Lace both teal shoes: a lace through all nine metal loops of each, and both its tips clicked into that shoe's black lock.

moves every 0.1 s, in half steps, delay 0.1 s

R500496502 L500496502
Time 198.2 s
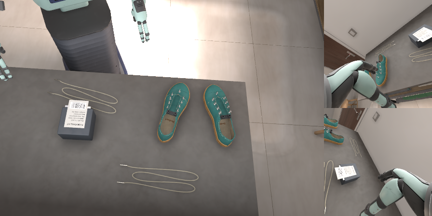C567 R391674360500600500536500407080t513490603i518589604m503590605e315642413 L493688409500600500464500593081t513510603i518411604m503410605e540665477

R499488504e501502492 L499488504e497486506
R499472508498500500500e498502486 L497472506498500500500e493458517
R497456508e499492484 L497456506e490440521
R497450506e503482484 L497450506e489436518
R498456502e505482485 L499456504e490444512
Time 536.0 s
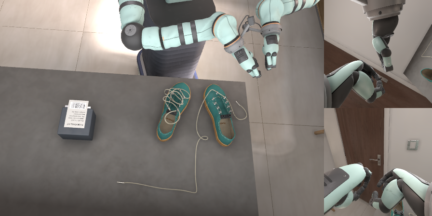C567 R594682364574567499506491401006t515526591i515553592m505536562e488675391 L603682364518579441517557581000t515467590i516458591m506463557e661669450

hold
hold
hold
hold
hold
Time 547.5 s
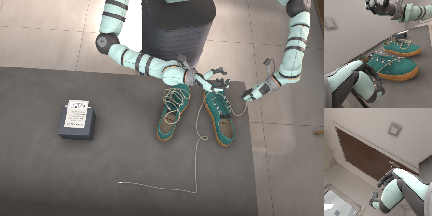C567 R568683358591466525526500404006t515526591i515553592m505536562e461707408 L601737366450586513553518583000t515468591i516456592m505463555e654691448

L499464504500472526500
L499464504500474526500
L497464504500474524500e516500525
L497464504500474524500e516496523
L495464503500474524500e514502525
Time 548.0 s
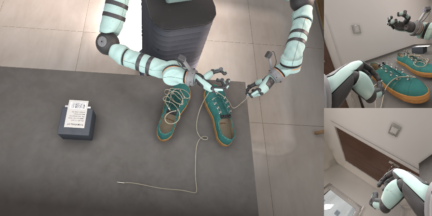C567 R568683358591466525526500404006t515526591i515553592m505536562e461707408 L601727366430571497525528593000t514468591i516456592m505463555e660690456

L493464503500474524500e512504522
L493462503500474524500
L493466505500474524500
L493464505500474524500
L491464503500474524500
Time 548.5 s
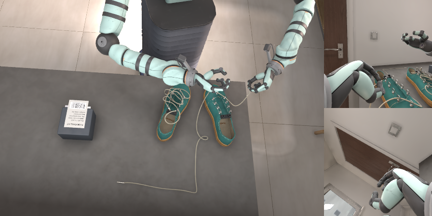C567 R568683358591466525526500404006t515526591i515553592m505536562e461707407 L599717365419554478494529595000t514468591i516457592m505463555e664688462

L491462503500476526500
L491458503501480529500
L490452500501488533500
L490448500500494535500
L490446500500498535500
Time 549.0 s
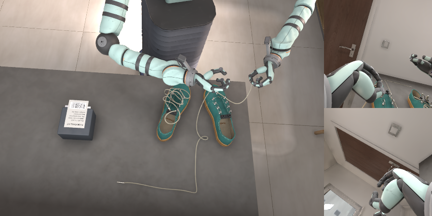C567 R568683358591466525526500404006t515526591i515553592m505536562e461707407 L597705365411530466472523593000t514468591i516457592m505463555e665688465

L488446500500500536500
R509496506 L488446500500500536500
R523498510 L488446500500500536500
R534498512 L484448499500500536500
R540498513 L480448499500500536500
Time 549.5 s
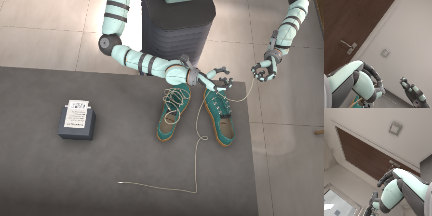C567 R573683359591466525526500404006t515526591i515553592m505536562e465710408 L594689364406498466466511593000t514468591i516457592m505463555e662698465

R542498513 L476450500500500536500
R542498515 L470452499498500536500
R538498515 L470456499499500532500
R533498512 L473462502499500528500
R521496510 L484474501501500518500t501497499i500503498
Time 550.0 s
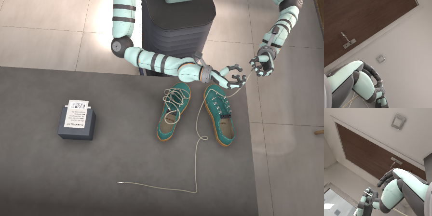C567 R584683362591466525526500404006t515526591i515553592m505536562e476714409 L587677364411469466464500593000t514468591i516456592m505463555e655706461

R507496505 Li500502498m500500501
L497496504500500502500
Lm500500502
hold
hold
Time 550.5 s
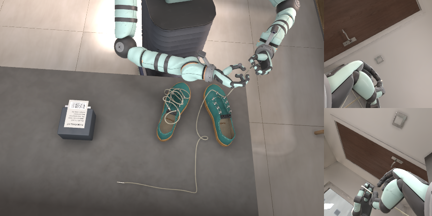C567 R585683363591466525526500404006t515526591i515553592m505536562e477714409 L587676364412466466464498593000t515468591i516456592m505463557e654707461

hold
R496498501
L498496502
hold
hold
hold
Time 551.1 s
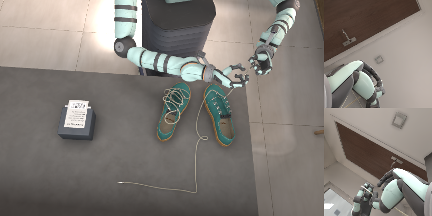C567 R585683362591466525526500404006t515526591i515553592m505536562e477714409 L586676364412466466464498593000t515468591i516456592m505463557e654707460

R505486509506498503500
R510476512509496506500
R514478513507496505500
R516484511t500504500i501497500
R511490506502496500500t500506500i501494500
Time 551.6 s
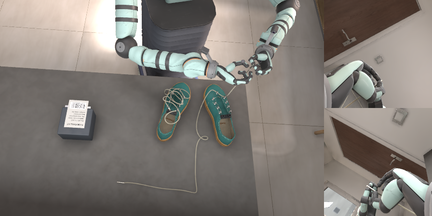C567 R588680365591467525529506404005t515526591i515553592m505536562e480714408 L586676364412466466464498593000t515468591i516456592m505463557e654707460

hold
R498498502500498500500i500494500
Rt500497500i500494500
Rt500498499i500498499
Rt500501498i500498498m500501499
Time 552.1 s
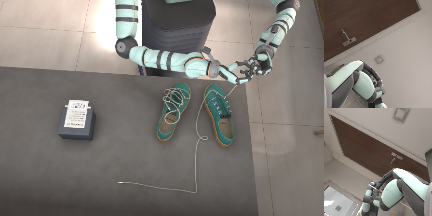C567 R589680365591467527530506405000t515529591i516545593m505536562e479712407 L586676364412466466464498593000t515468591i516456592m505463557e654707460

Rt500507497i501495496m500500498
Rt501509496i502493496m500500497
Rt501507497i501494497m500500497
Rm500500497
Rm500500497
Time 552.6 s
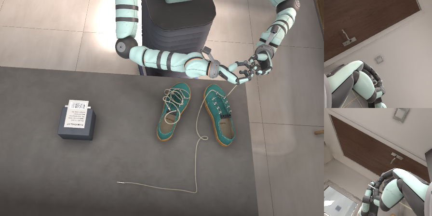C567 R589680365591467527530506405000t514532590i516544591m505536558e479712407 L587676364412466466464498593000t515468591i516456592m505463557e654707460

Rt501507497i501493496
Rm500500497
hold
hold
Rt501508496m500501498
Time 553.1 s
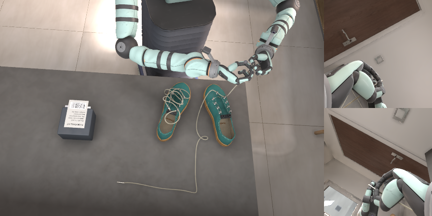C567 R589680365591467527530506405000t515532590i517544591m506536554e479712407 L586676364412466466464498593000t515468591i516456592m505463557e654707460

hold
hold
Rt501505497i500496497m500500501
Rt500499499i499503499m500500505
Rt500494501i499509500
Rt500493502i498510501m500500505
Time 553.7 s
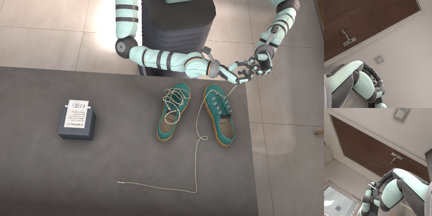C567 R589680365591467527530506405000t515531589i516545591m506537556e479712407 L587676364412466466464498593000t515468591i516456592m505463557e654707460

Rt500495501i499507501m500500505
hold
hold
Rm500500501
R499496504
R501496504t500503500i500498500
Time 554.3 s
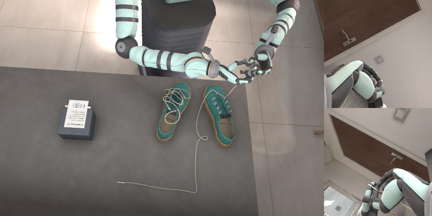C567 R589680365591467527530506405007t514525591i515554592m506537562e479712407 L586676364412466466464498593000t515468591i516456592m505463557e654707460

Rt500505500i500495500
hold
Ri501495500
Rt500502500i501495500
Rt500502500i501495500
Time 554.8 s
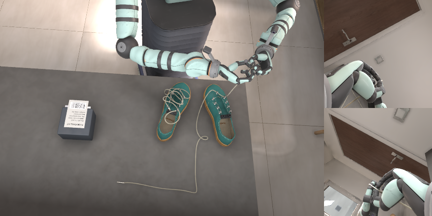C567 R589680365591467527530506405000t515530591i516547592m506537562e480712407 L586676364412466466464498593000t515468591i516456592m505463557e654707460

Rt500503500i500495500
Rt500500499i500499499
Rt501505497i501495497m500500498
Rt501509495i502492495m500500497 Lt499497498i500503499
hold
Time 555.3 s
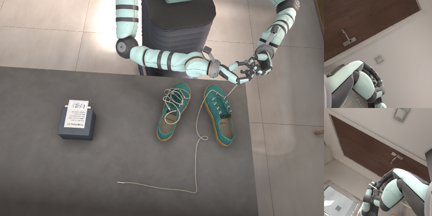C567 R589680365591467527530506405000t515532590i516543591m506537560e480712407 L586676364412466466464498593000t515468591i516456592m505463557e654707460

Rm500500497
hold
Rm500500497
hold
hold
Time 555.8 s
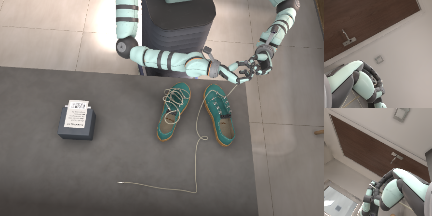C567 R589680365591467527530506405000t514533590i516543591m506537556e480712407 L586676364412466466464498593000t514468591i516456592m505463557e654707460

Rm500500498 L498498502500496500500t500498499i500502499
Rt501506497m500500498 Lt500499500i500501500
Ri501494497m500500498 Lt500501500i500499500
Rt501503498i501497498 L499496504498498498500
L511496508t500502500i500497500
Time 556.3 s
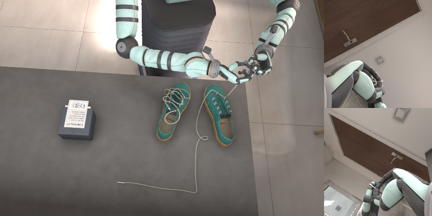C567 R589680365591467527530506405000t514533590i516543591m506537554e479712407 L587676364413466464462498593000t515468591i516456592m505463557e654707460

Ri501496498m500500501 L524496512500500500500t500503500i499495500
Rt500504498 L530496515t500506500i499492500m500501503
R498494502t500505498i500495498m500501500 L528498515498500498500t500504500
R496484501 L525506506496504487500t500503500m500501503
R494474501m500500498 L524512500492506476500m500500502
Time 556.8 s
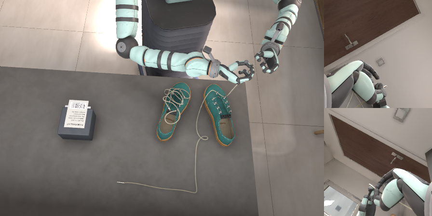C567 R589678365591467527530506405000t514532590i516543592m506538554e479712407 L594677366411470465463502593006t515474591i515447592m505464560e657707466

R492466501 L525516496491508472500m500500502
R492460501 L525518496489508468500
R490458500 L523520498490508466500
R490458500 L516522499490508466500
R490456500 L510524500489508468500
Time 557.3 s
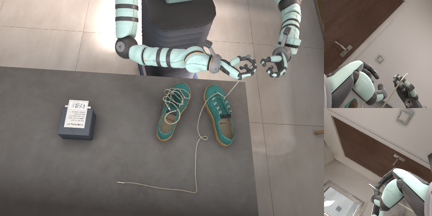C567 R587669364591467527530506405000t514532590i516543592m506537553e479709405 L601684365404495474473520594007t514475591i515447592m505464562e657707467

R490456500 L504528499489508468500
R492458501 L500528498490508466500
R490458500e494472485 L498530500490508466500
R490456500e492470485 L500530502490508466500
R490458500e496476487 L498530502492508466500
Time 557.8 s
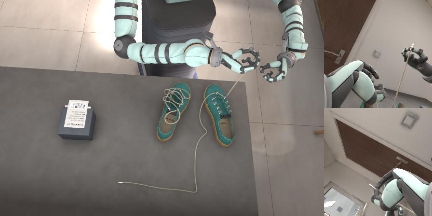C567 R585658363591467527530506405000t514532590i516543592m506537553e478703401 L602694365405523480490536593007t514475591i515447592m505464562e656706465

R492458501 L496532499498502465500
R492458501 L496532499504494466500
R491464503 L498534502508490467500
R491470503 L497534504512488467500e536422494
R494482501 L495534503512486467500e533404485
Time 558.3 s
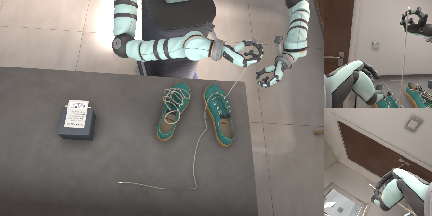C567 R583648363591467527530506405000t514532590i516543592m506537553e478698399 L602705364418553478497534594007t515475591i515447592m505464562e663694464

L498534502512484467500e522398475
L498532502512486467500e510418475
L497532504512488467500e497472481
L495534503512486467500e490516486
L496534501512484467500
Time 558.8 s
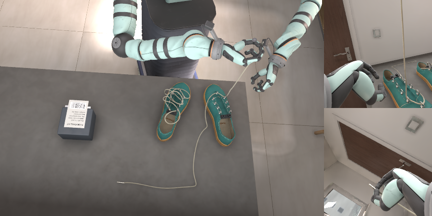C567 R583648363591467527530506405000t514532590i516543592m506537553e478697398 L602716365440576476493525597007t515475591i515447592m505464562e665680460

L496530499509486471500
R497496504 L496526499508488475500
L496514501505492485500
hold
L500498502500500498500
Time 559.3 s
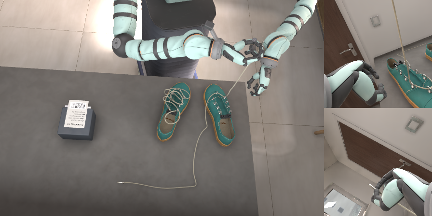C567 R583648363591467527530506405000t514532590i516543592m506537553e478698398 L602723364457587476489521597007t515475591i515447592m505464562e663684457

hold
hold
R498480502
R498462502
R497452504
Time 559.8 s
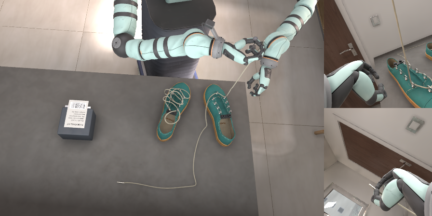C567 R583644363591467527530506405000t514532590i516543592m506537553e478695397 L602723364457587476489521597007t515475591i515447592m505464562e663684457

R497448504
R497446504i501496497m500500501
R498446502
R498446502
R496448501
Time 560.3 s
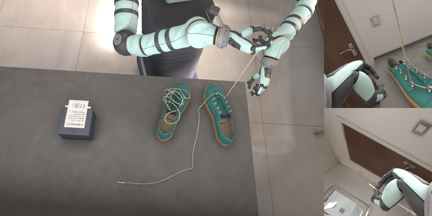C567 R583630363591467527531506405000t514532590i516543592m506537553e481687394 L602723364457587476489521597007t515475591i515447592m505464562e663684457

R495454503
R497460504
R497476504
hold
R498496502
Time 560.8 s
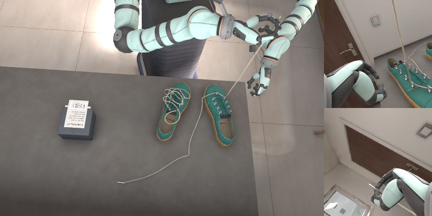C567 R583623363591467527530506405000t514532590i516543592m506537554e481681392 L602723364457587476489521597007t515475591i515447592m505464562e663684457

hold
hold
hold
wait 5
R480506509497498508500e464478498
R463514516491494517500e429460498
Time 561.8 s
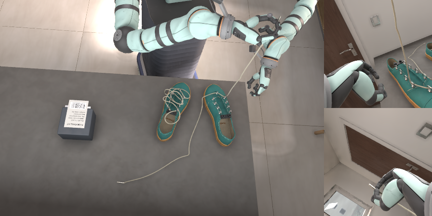C567 R583623363591468527531506405000t514533590i516543592m506537554e478680392 L602723364457587476489521597007t515475591i515447592m505464562e663684457

R446518521488492524500e412448503
R437524526485492530500
R434526527484490534500
R436526528484490534500
R441528526484490534500
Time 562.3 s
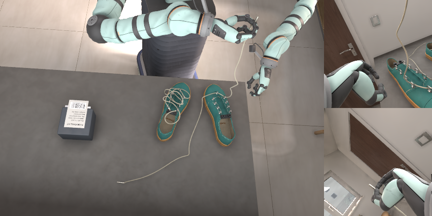C567 R568631369593496536536503407000t514533590i516543592m506537554e454666396 L602723364457587476489521597007t515475591i515447592m505464562e663684457

R445530525484488532500
R449532524482488532500
R454536523482490533500
R460540520484490534500
R469544517484490532500
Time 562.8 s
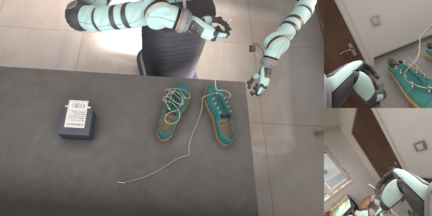C567 R554642374586529541543501410000t514533590i516543592m506537554e443662402 L602723364457587476489521597007t515475591i515447592m505464562e663684457

R475548514484490532500
R482550513484490534500
R488554512484490534500
R493558507484490532500
R499562504484490532500
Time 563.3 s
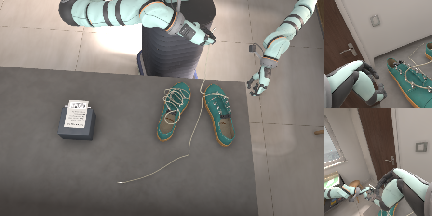C567 R548658377569559542551502414000t514533590i516543592m506537554e441661403 L602723364457587476489521597007t515475591i515447592m505464562e663684457

R506566503484492532500
R510568500484494532500
R512574492485494530500 L497496504
R514580480485496528500 L491498503496500497500
R514586468483500526500 L484500501493500495500
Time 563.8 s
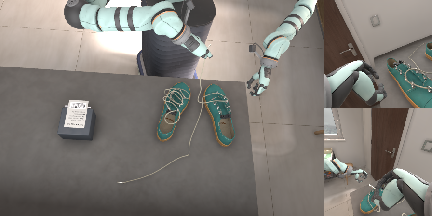C567 R549679376546581536556505417000t514533590i516543592m506537554e448662399 L602723364458587476489522597007t515475591i515447592m505464562e662685457

R514584454485504518500 L476500500489498492500
R516578442488508510500 L470500499486498489500
R515572434491512505500 L465502500484498487500
R515564425492514499500 L465504500484498487500
R513562421493516495500 L465504500484498489500
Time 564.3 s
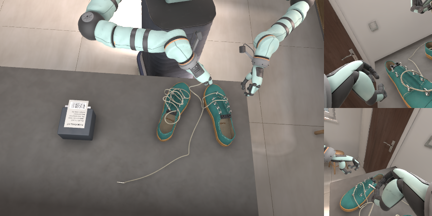C567 R553702360537590525550503414000t514533590i516543592m506537554e457673396 L595724363466587465490534594007t515475591i515447592m505464562e658694455

R514560419493516493500 L468504499484498489500
R514560419491516492500 L468504499484498489500
R513562423491518492500 L466504498482500489500
R509566449491522490500 L464508498484500487500
R503566482490526488500 L464508498484498487500
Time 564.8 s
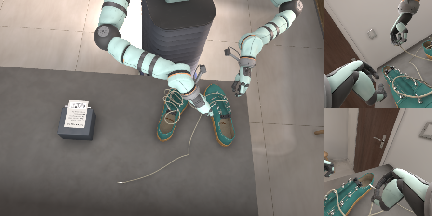C567 R558720338544589514537496407000t514533590i516543592m506537554e467685395 L586726362476584451494549587007t515475591i515447592m505464562e650705453

R492554535490524488500 L464508498484498489500e467532490
R489534577491520490500 L464510498484498489500e467528490
R504528584493518493500 L464508498484498489500
R525530569493516493500 L468508497486498489500
R537528543495512493500 L478508496489500492500
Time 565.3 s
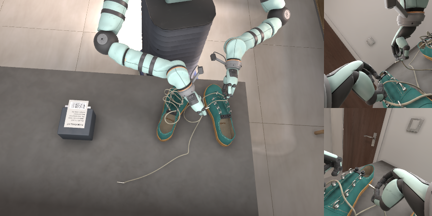C567 R558733350553585498518487403000t514533590i516543592m506537554e463702404 L577729360486578439498562579007t515475591i515447592m505464562e641713451

R537520521497506495500 L486506498493500495500
R521510508 L492502501494500497500
R505500505500502500500
L498496502500500500500
L500496502
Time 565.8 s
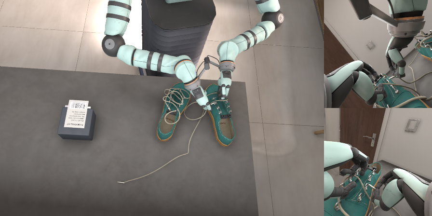C567 R564737354555584494513484402000t514533590i516543592m506537554e467707406 L574730359489575435501565576007t515475591i515447592m505464562e638715451

R500498502
hold
hold
L502498502
R502498500 L502498502
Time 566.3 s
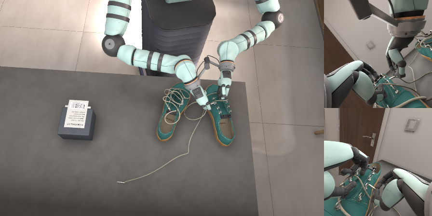C567 R564737354555584494513485402000t514533590i516543592m506537554e467707406 L574730359489575435500565576007t515475591i515447592m505464562e638715451

hold
R500496502
hold
hold
hold
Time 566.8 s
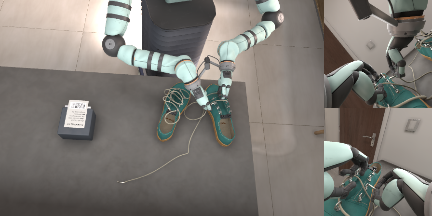C567 R564737354555584494513485402000t514533590i516543592m506537554e467707406 L574731359489575435500565576007t515475591i515447592m505464562e638715451

hold
hold
hold
hold
hold
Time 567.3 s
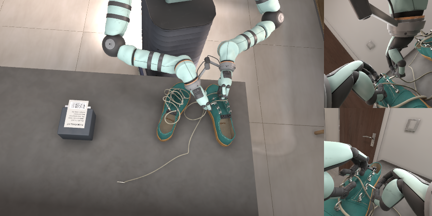C567 R564737354555584494513485402000t514533590i516543592m506537554e467707406 L574731359489575435500565576007t515475591i515447592m505464562e638715451

R501500504498504510500 L499492492509492495500
R501502506499510520500 L499486482518486491500
R499500504500508514500 L498488475520486491500
L496492473515490494500
L495502481509494497500
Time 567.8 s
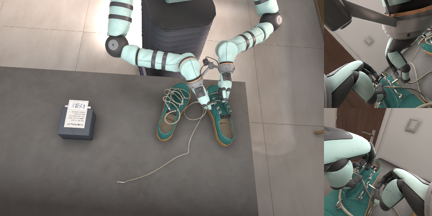C567 R564738354547588491509485402000t514533590i516543592m506537554e470707405 L575729356497582443497557582007t515475591i515447592m505464562e634713446

L495510493502498498500e492494488
L495512505
R501496504 L498514512
R509494506 L498514514
R515492507 L496514513
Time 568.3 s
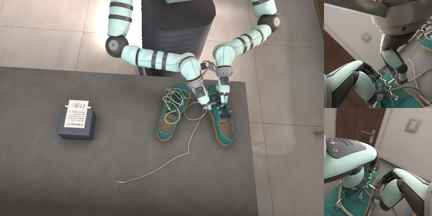C567 R564738355546588491509485402000t514533590i516543592m506537554e471707405 L573733354500584446496554584007t515475591i515447592m505464562e631714444

R517492505 L496508510
R517492505
R511494506
Li500501499
hold
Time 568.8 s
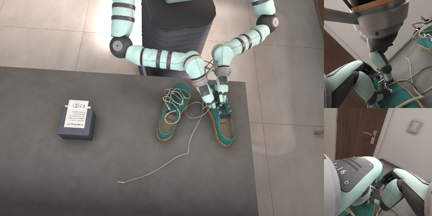C567 R568737356546588491509485402000t514533590i516543592m506537554e474708405 L573735355500584446496554584007t515475591i515446592m505464562e631715445

hold
hold
L500496502502500500500t500498500i500503500
L500496502504498501500t500496500i501505500
hold
Lt500497500i501505500
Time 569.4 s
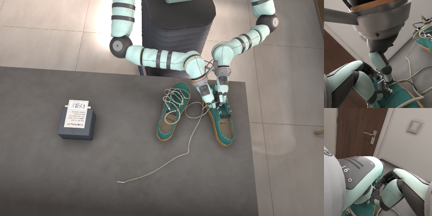C567 R568737356546588491509485402000t514533590i516543592m506537554e474708405 L573735355500585447495553585002t515472591i515451592m505464562e631715445

Lt500497500i500505500
R500496502 Li500505500
Lt500502500i500505500
Li501505499
Lt500499499i500501499
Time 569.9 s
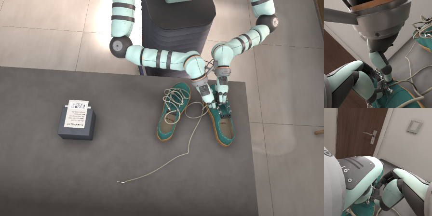C567 R568736356546588491509485402000t514533590i516544592m506537554e474708405 L573735355500585447495553585000t515472591i516457592m505464562e631715445

Lt501493497i501503497m500499499
Rt501504499i501496498 Lt501490496i501506496m500500497
R500496502502500500500t501501499i500499498m500500502 Lt501491496i501507496
Rt500496500i499505499m500499506 Lt501494497i501506497m500500497
R500496502502498500500t500493500i499509499m499499507 Lt501493497i501507496m500500497
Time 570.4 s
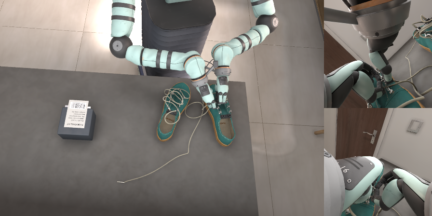C567 R568736356546588492510486401000t514532590i516545591m506537556e474708404 L573735355500585447495553585000t515469590i518457592m505464559e631715445

Rt500493501i499509500m499500506 Lt501492496
R496490501i499505501 Lt501493497m500500497
R493480503t500498500m500500502 L502496502
R499470504501498496500 L511492506m500500498
R511466506502494490500 L525486508m500499498
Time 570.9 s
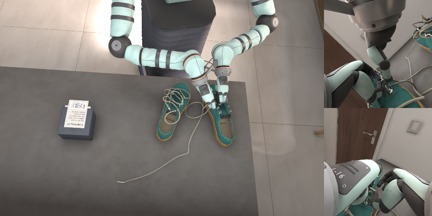C567 R568733356547588493511487401007t514525590i515553592m505536562e473706404 L574735356500585447495553585000t515468590i516457592m505464555e632715445

R521466506502492486500 L531478509496502499500
R524470504503492484500 L531470511494504501500
R520476503502492486500 L527468511494504501500
R513482504502494490500 L521472508492504501500e529480507
R506490503 L511482504e520484503
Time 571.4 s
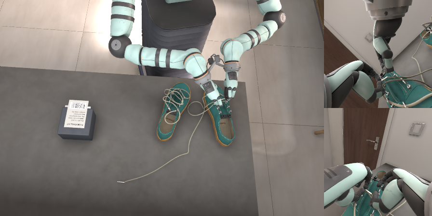C567 R573726357558582499516487402007t514525590i515553592m505536562e474705403 L582728358498582443497557582000t515469590i516457592m505463553e640711449

Le506494501
L500496502
Lt501492496
hold
R500496502 Li502508495
